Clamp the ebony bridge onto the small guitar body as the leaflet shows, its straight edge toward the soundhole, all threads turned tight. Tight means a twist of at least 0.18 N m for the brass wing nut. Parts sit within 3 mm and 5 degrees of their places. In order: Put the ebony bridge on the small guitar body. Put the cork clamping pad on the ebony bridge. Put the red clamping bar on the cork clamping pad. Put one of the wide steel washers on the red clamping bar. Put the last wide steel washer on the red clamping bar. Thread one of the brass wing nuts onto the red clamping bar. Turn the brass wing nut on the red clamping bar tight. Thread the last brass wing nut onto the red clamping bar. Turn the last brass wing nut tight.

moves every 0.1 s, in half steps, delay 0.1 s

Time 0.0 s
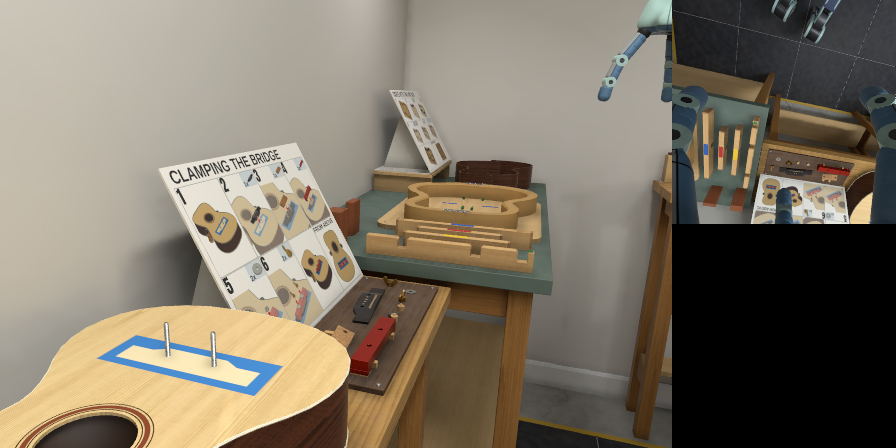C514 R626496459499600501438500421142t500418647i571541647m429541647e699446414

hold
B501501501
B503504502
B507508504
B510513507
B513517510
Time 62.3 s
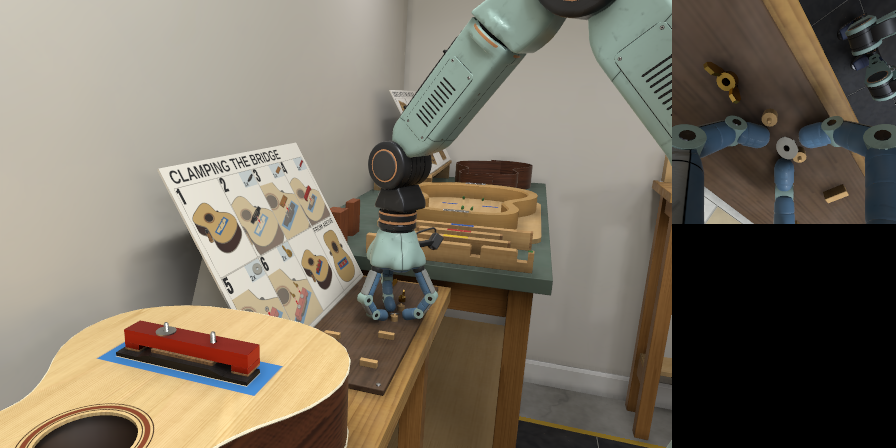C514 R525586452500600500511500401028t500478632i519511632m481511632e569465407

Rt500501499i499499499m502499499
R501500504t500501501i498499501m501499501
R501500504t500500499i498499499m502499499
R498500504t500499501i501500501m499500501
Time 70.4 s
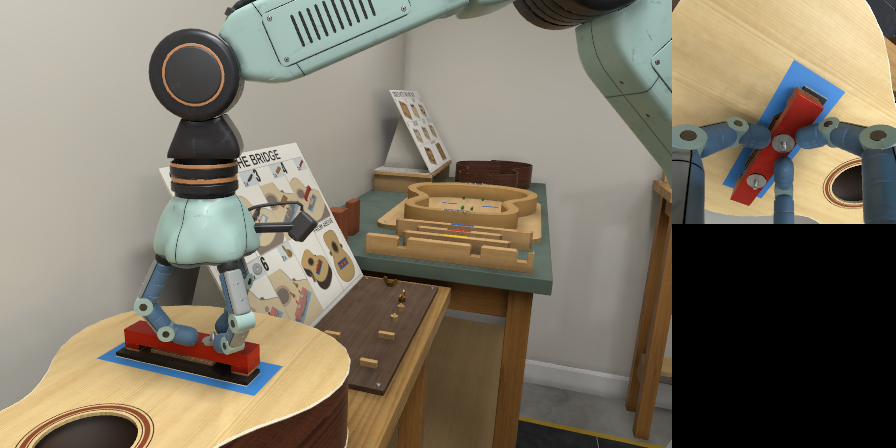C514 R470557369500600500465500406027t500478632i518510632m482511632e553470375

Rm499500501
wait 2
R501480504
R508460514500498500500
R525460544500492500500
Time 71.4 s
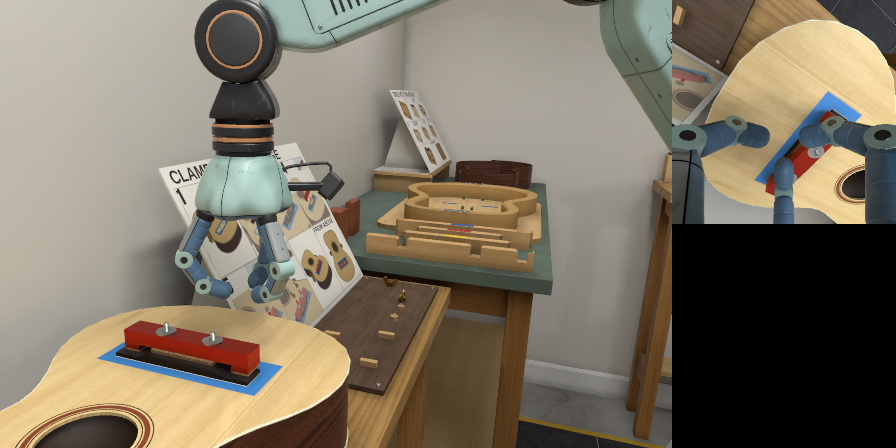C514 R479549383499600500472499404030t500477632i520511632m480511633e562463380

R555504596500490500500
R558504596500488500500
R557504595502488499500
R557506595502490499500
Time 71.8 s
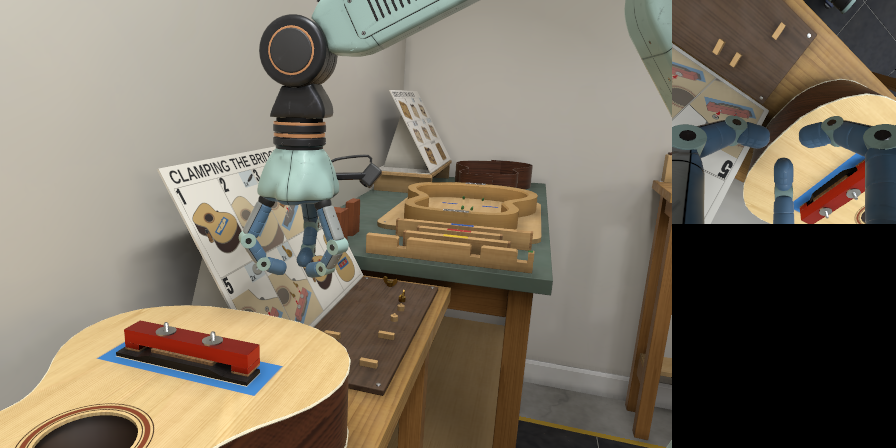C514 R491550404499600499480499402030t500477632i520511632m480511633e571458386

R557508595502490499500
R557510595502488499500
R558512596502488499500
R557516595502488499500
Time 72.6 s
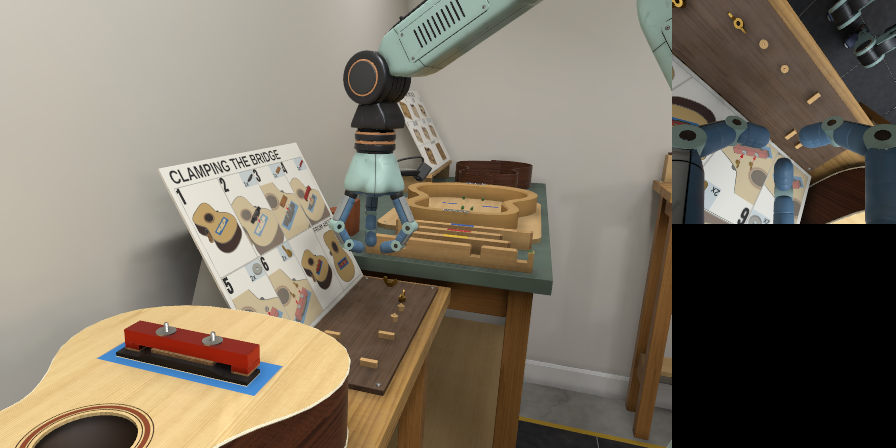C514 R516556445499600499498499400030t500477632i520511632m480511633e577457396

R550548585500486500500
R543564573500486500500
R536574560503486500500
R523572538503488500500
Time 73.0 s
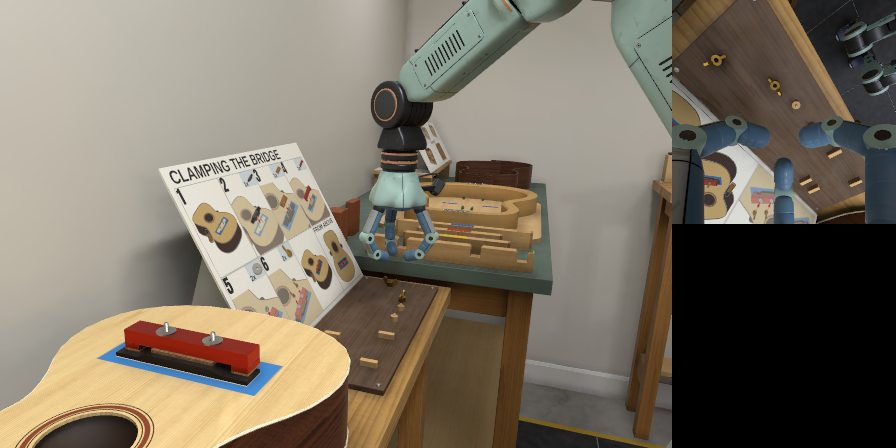C514 R527566463500600499509499400030t500477632i520512632m480511633e575461406

R511558519502492499500
R504532505
R500510500
hold
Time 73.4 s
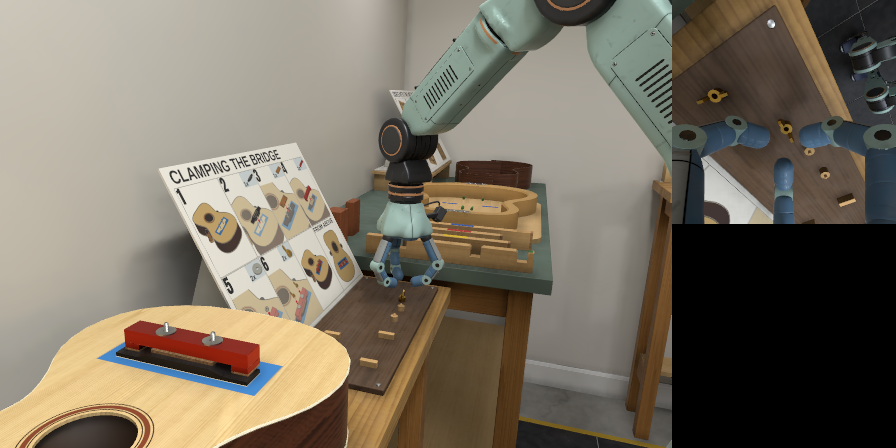C514 R531579468500600499515499401030t500477632i520512632m480511633e572466412

hold
R502512499
R502524499
R500526497
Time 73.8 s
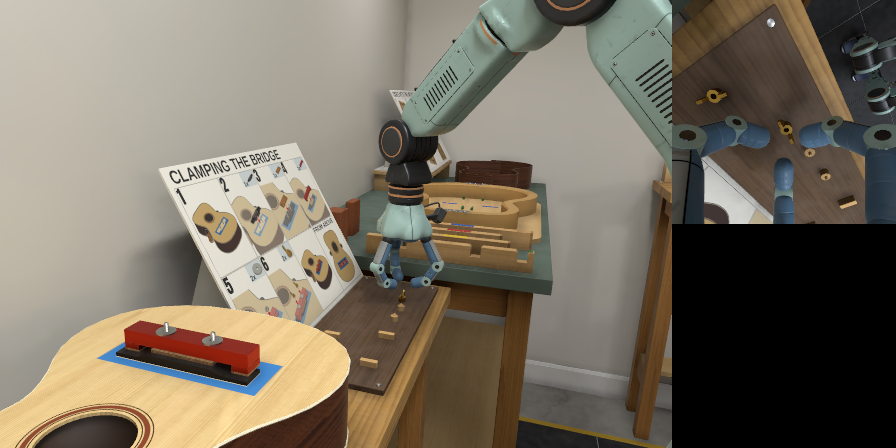C514 R531580468500600500515500401030t500477632i520512632m480511633e572466413

R499522498
R500520500
R500518500
R500512500
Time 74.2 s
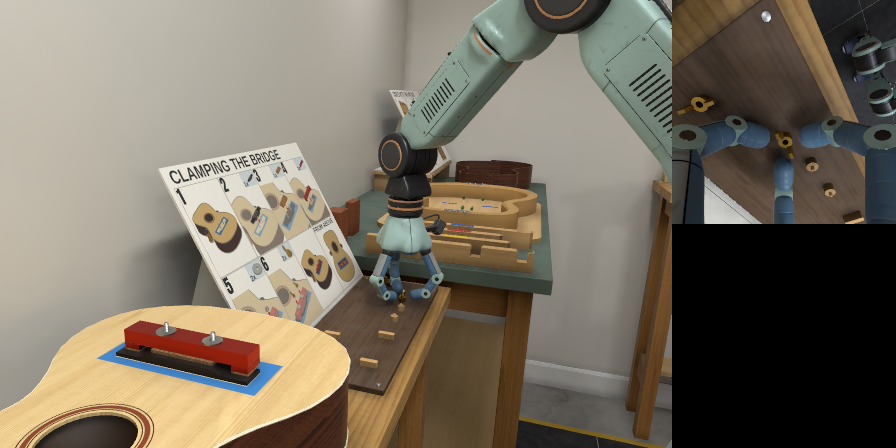C514 R531585468500600500515500401030t500477632i520512632m480511633e570468414

hold
hold
Rt500505500i496498500m504498500
hold
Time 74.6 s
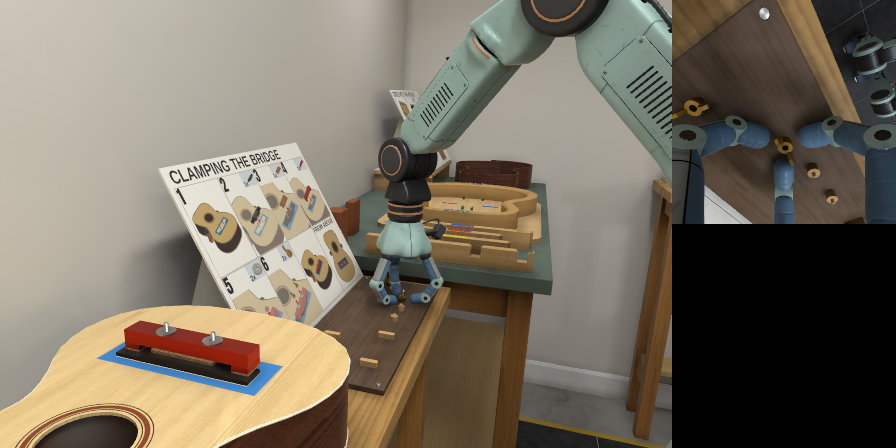C514 R531586468500600500515500401029t500478632i520511632m480511632e570468415

Rm504498500
Rt500503500i496498500m504498500
Ri496498500m504498500
Rt500503500i496498500m504498500
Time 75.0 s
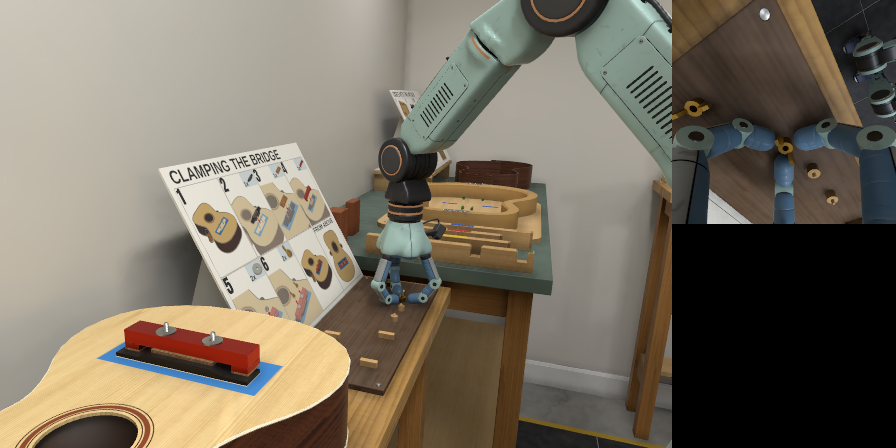C514 R531586468500600500515500401018t500483632i515509632m485508632e570468415

Rt500503500i496498500m504498500
Rt500504500i496497500m504498500
Ri501500500m500500501
Rt500504500i501500500
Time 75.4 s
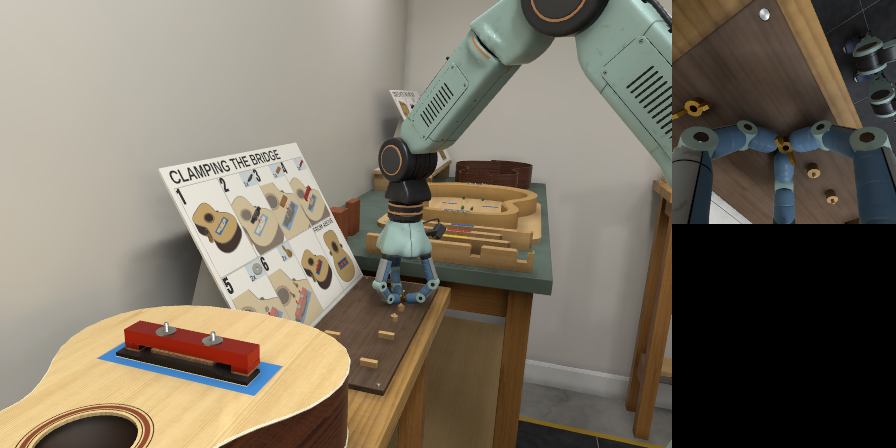C514 R531586468500600500515500401011t500487632i512507633m489506633e570468415

Rt500504500m499501500
Rt500500499i497498499m502499499
Rt500501499i494496497m505497497
Rt500501498i494496496m506497496
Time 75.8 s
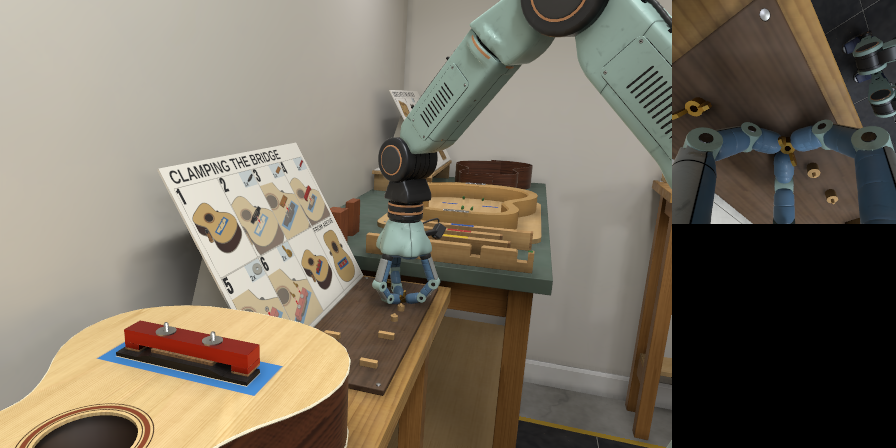C514 R531586468500600500515500401010t500489632i513507633m489506633e570468415

Ri494497497m505498497
hold
Ri495499498
Rm505499498
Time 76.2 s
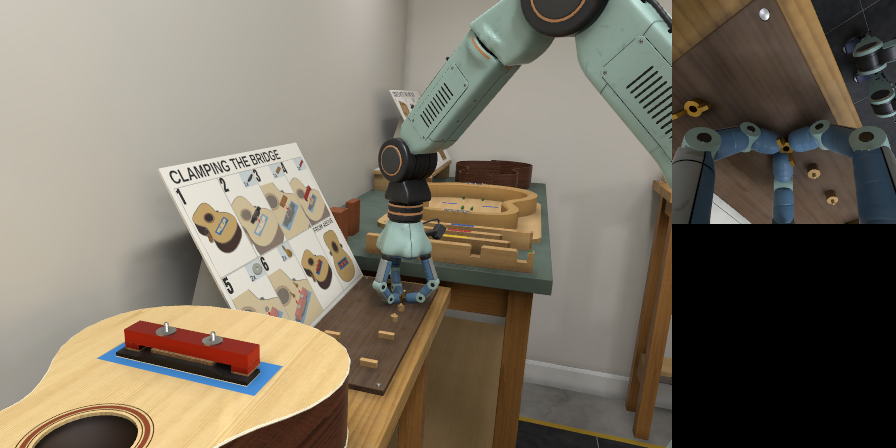C514 R531586468500600500515500401009t500489631i512506632m490505632e570469415

hold
R500498500
R500492500
R500484500i494498497
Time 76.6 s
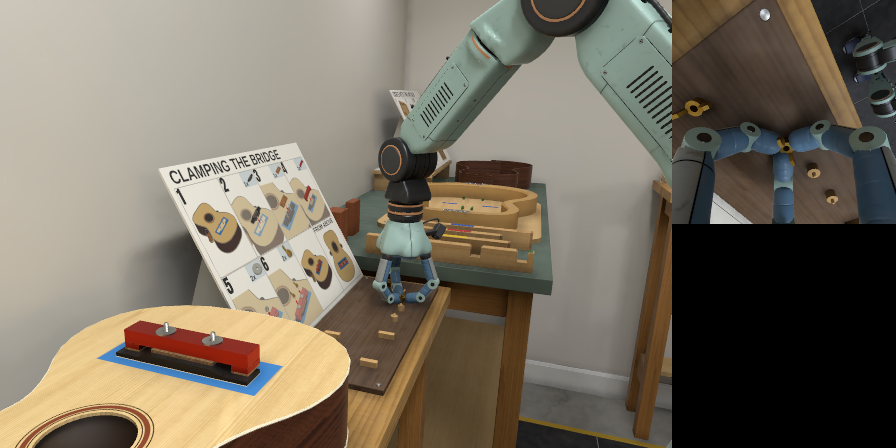C514 R531586468500600500515500401009t500489631i512507633m490505632e570468415

R500478500
R500470500
R496448495500502500500
R493428488
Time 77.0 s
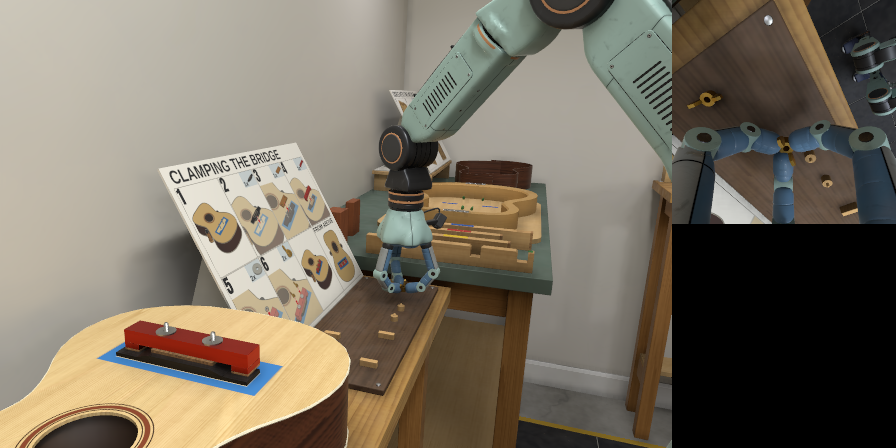C514 R531580468500600500515500401009t500489631i512507633m490505632e571466413

R485414476500504500500
R477410462500504500500
R467418445500504500500
R458432432499504498500t500501500
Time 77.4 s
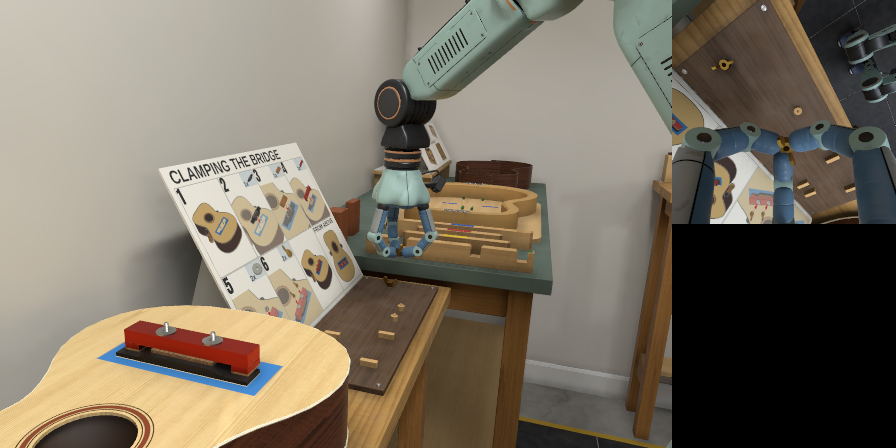C514 R527561461499600501512501401009t500489631i512507633m490505632e576460405

R451446422499506498500
R447458415m505500497
R445472411498504501500
R444482410498504501500
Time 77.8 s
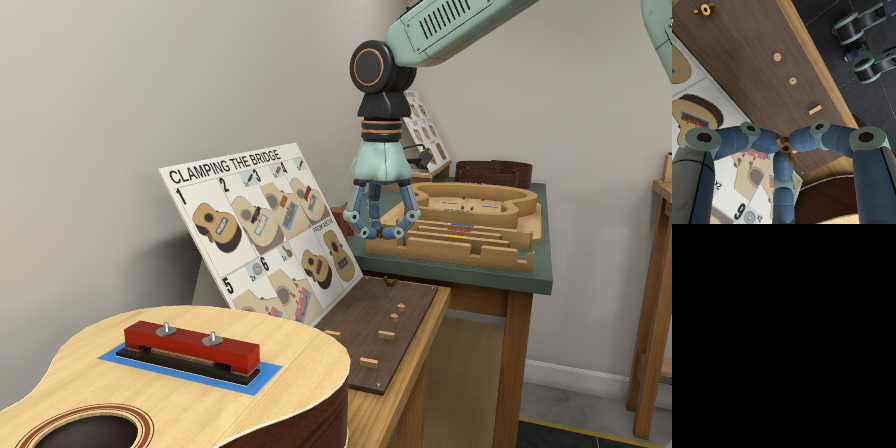C514 R516550444500600501509501400009t500488632i512507633m490505632e579456395

R446490409498504501500
R446496409i494498496
R444498407498502501500
R446502409499504498500
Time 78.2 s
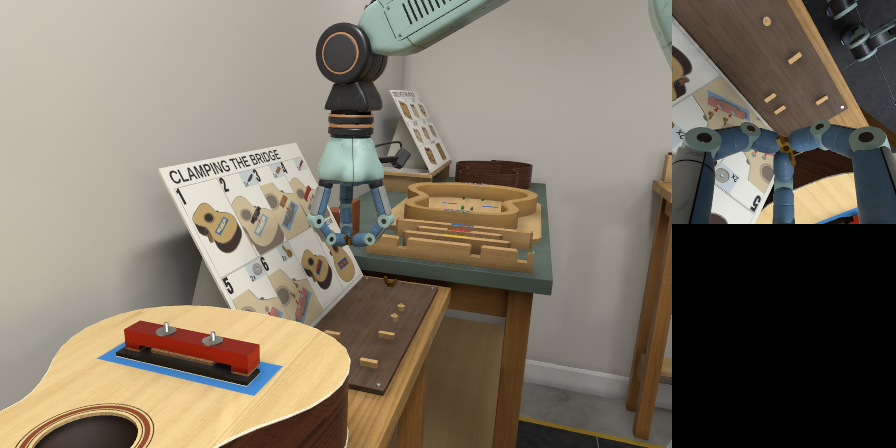C514 R504548424500600501506501400009t500488632i512507633m490505632e577455390

R443502405497504500500
R443502405498504501500m505500498
R443502408
R444504407498502501500
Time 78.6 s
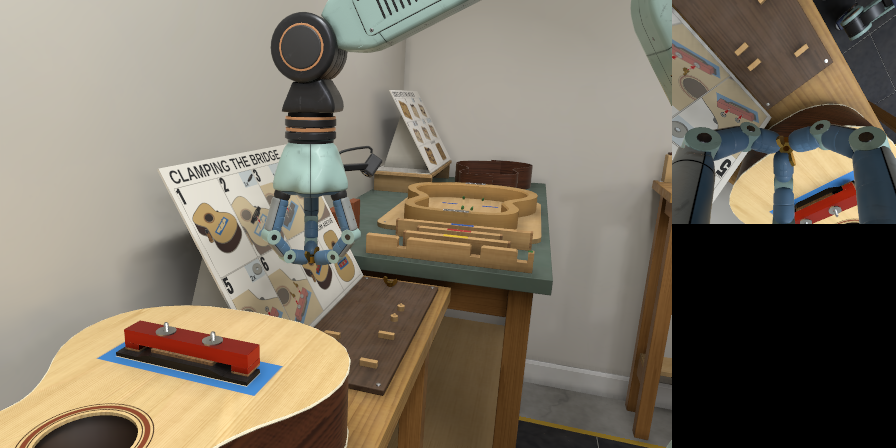C514 R492549404500600501503501400009t500489632i512507632m490506632e572457386

R444502407498504501500
R444502407
R446502409498502501500
R445502411498502501500
